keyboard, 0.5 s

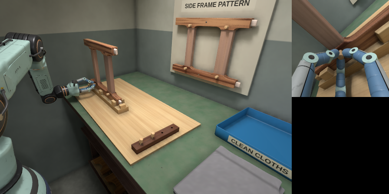R -341 392 966, 80 0 60, 17 96 -23, 8, tips 0 -11 145, 11 7 146, -10 7 146. Base. Camera 467, 0 45 89, 100 1 0

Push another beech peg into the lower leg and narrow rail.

> d5 w4 i46 j34 x8
